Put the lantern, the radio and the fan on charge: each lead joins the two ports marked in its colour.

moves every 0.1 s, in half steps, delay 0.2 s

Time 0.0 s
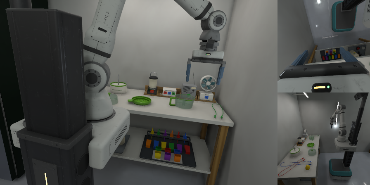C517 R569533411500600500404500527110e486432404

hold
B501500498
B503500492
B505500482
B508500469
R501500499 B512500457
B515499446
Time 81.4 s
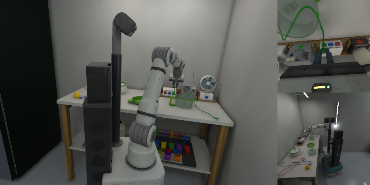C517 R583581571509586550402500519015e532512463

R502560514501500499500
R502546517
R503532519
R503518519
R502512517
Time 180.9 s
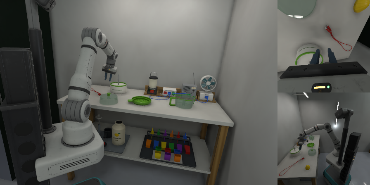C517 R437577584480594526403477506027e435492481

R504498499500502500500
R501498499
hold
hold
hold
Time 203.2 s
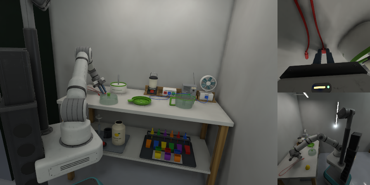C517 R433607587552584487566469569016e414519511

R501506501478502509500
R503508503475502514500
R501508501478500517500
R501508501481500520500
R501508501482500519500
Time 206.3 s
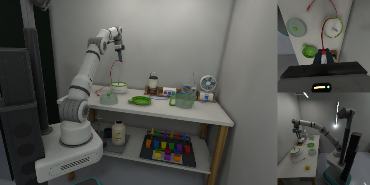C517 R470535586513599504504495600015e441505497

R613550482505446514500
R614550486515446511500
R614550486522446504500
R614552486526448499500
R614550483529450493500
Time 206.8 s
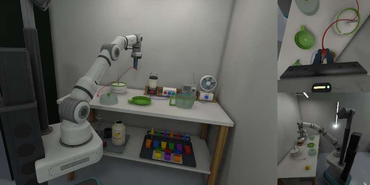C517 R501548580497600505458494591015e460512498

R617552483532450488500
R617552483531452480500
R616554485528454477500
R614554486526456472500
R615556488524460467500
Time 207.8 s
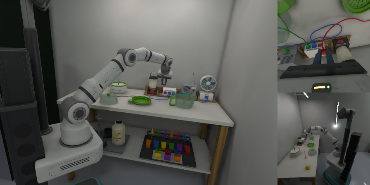C517 R561578573508587548403496524015e486518484

hold
hold
hold
hold
hold
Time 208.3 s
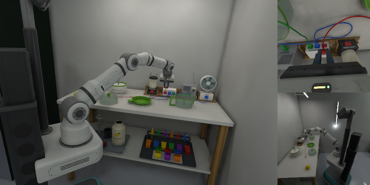C517 R565584576511586550402500520015e489523487

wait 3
R499534499
R497564497499500501500
R500566506
R502546514
R502528517
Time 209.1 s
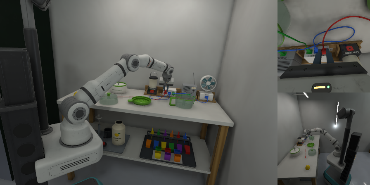C517 R565593576510586549402500520015e489524487

R501516516
R502506514
R502504511
R502502511501500499500
R501498513
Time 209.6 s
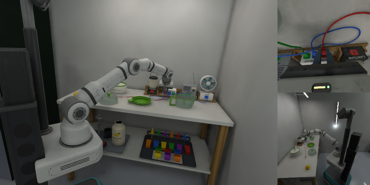C517 R566599580510586549402500520015e491530490

hold
hold
hold
R502498511504500499500
R502500517
R503500521
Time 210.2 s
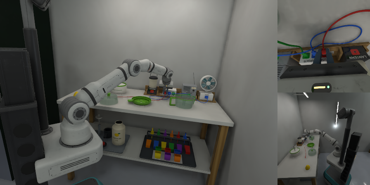C517 R566599582510586549402500520015e492532492

R504500523
R503500519
hold
hold
R503500519
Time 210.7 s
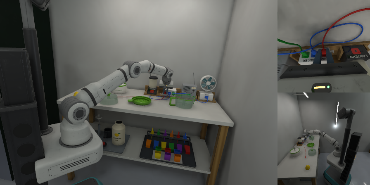C517 R566599583510587549402500520015e492535493

R503500521
hold
hold
R501500510
R500500500504500499500
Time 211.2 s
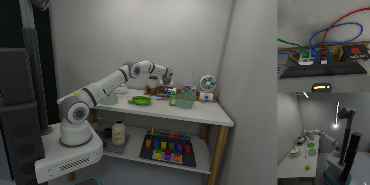C517 R566599583510587548402500520015e493536493

R499498499
R500498497500500500500
hold
hold
hold
R500498497500500500512
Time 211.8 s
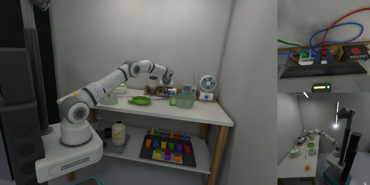C517 R566599583510586550402500520015e492534492

R500500500
hold
hold
hold
R488468489499496499494
R467440481497490500500
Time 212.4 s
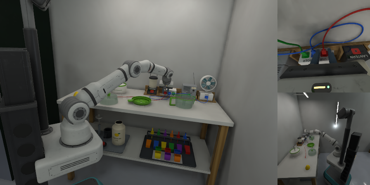C517 R566599583510586550402500520027e492534492

R424438482496472498500
R387464491490456498500
R366480494490450498500
R360486494492448500500
R360492494492446500500
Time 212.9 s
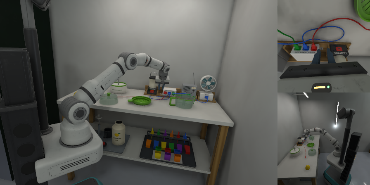C517 R555589580504587548400501506021e485521489

R361496498494446500500
R360498500496446501500
R358498498496446501500
R360500494496446501500
R362500490497446503500
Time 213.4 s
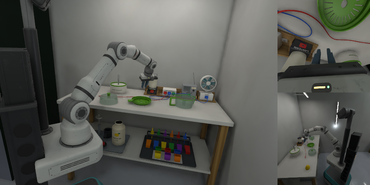C517 R514586580482591538411501454021e470508487

R364500483498444504500
R362500479498444504500
R362502476501446504500
R362506476503446506500
R365512479501446507500
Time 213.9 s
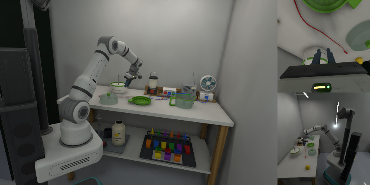C517 R477587577464591522446499416021e456501487

R366516483501446507500
R369522483502448509500
R379528482501454510500
R414538486501468507500
R452542492501484504500
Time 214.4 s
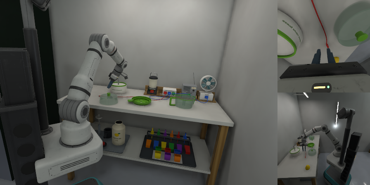C517 R440590572453588503493499400021e443499490

R482528498
hold
R500500500500500500500
hold
hold
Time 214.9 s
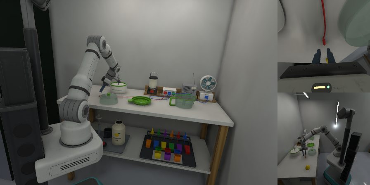C517 R427598570450586496508500400021e439502494

R503520497500496500500
R503540494500492500500
R503542497500494500500
R503530497
R500524497
R501522499
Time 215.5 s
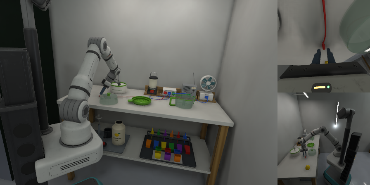C517 R428604569450586494512500401021e440504496

R500514500
hold
hold
R500502500500498500497
hold
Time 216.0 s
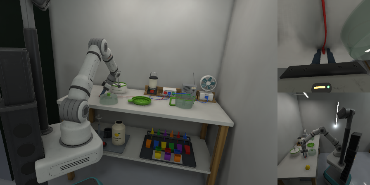C517 R428608569450586494512500401021e440505498

hold
R500502500501500499497
hold
R500502503500500500497
hold
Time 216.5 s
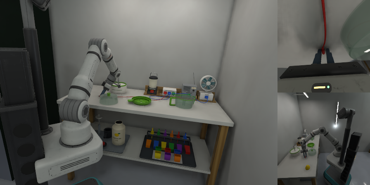C517 R428608569450586493513500401016e440505498

R500502503500500500497
R499502501501502499497
hold
R500502500500500500497
hold
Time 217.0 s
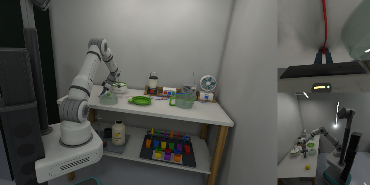C517 R428608569450587494512500401010e440505498

hold
hold
R499500501500500500495
R499496501
R500484500
R503466500501502499500
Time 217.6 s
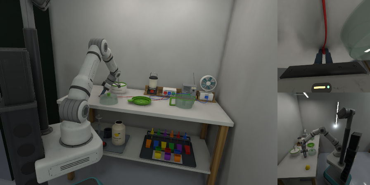C517 R428608569450586493513500401010e440505498

R522444504500512497500
R545428508497522494500
R580424511496540493500
R607432514496554490500
R624448515498564489500
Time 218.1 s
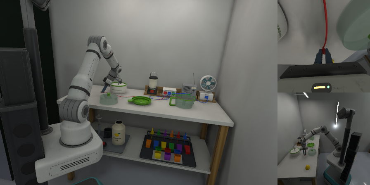C517 R431599570451587496507500400009e441501493

R629462518498568489500
R631476520498570491500
R632490518500570494500
R634498517503570494500
R635500513504570496500
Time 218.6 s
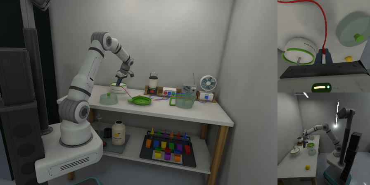C517 R465584574465592519448498415009e450497484

R638498507504570499500
R640494503507570499500
R640488503508568500500
R638482507510568502500
R632484513513566502500
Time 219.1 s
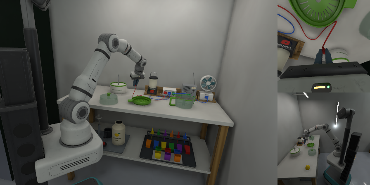C517 R502583576486591539407501464009e460499481

R618492518513558502500
R581510530508538500500
R541528536504518499500
R511522528
R501508510
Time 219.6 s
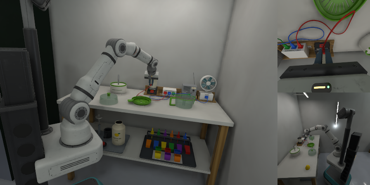C517 R535581580508587549401500517009e471506483

hold
hold
hold
hold
hold
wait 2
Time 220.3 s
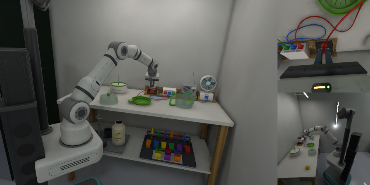C517 R536584583510586550402500519009e472508486

R500534497
R500564497
R500568506501500501500
R502548514
R502528517
R502516517
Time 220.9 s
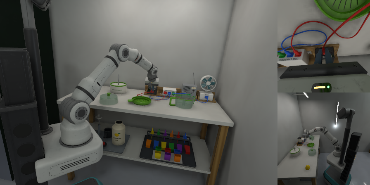C517 R536595584509586550402500519009e474511488

R502506514
R502504511
R502500511
R502498511
hold
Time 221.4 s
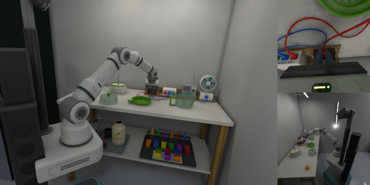C517 R537599588509586550402500519009e475516492

hold
R500500503501500499500
hold
hold
R501500507503500500500
R502500514
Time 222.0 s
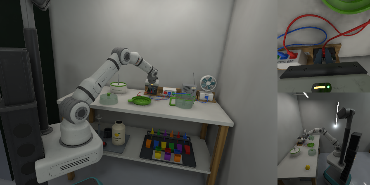C517 R537599589510586550402500519009e476517492

R503500519
R503500519
R502498514
hold
hold
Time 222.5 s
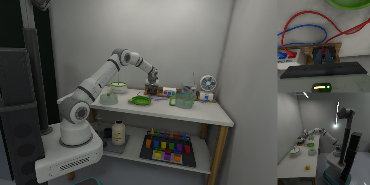C517 R537599590509586550402500519009e476518494

R503498516
R503498519506500497500
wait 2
R502498509504500499500
R500498500501500499500
R499498499
R500498497
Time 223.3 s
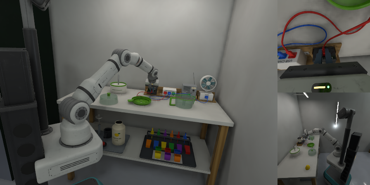C517 R537599591509586550402500519009e476518494

hold
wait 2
R499498499500500500518
R500498500
hold
hold
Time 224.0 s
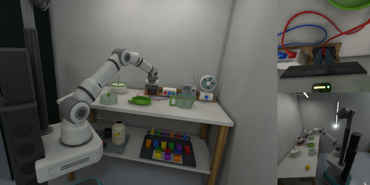C517 R537599590510586550402500519009e476518493

hold
hold
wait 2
R498474491
R495448480500500500533
R493434463
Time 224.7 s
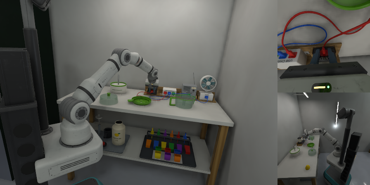C517 R537599590510586550402500519027e476518493

R493436453
R490428439
R485424430
R488436438
R492458459
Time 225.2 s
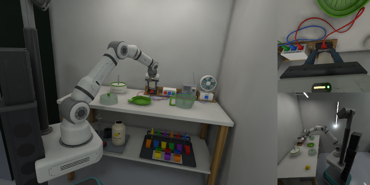C517 R536583580510586550402500519057e471506484

R497480479
hold
R500500500
hold
hold
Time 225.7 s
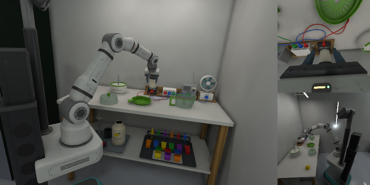C517 R533573570510586550402500519060e466498475

hold
hold
hold
hold
hold
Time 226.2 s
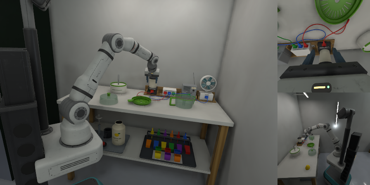C517 R533573570510586550402500519060e467498475

hold
hold
hold
hold
hold
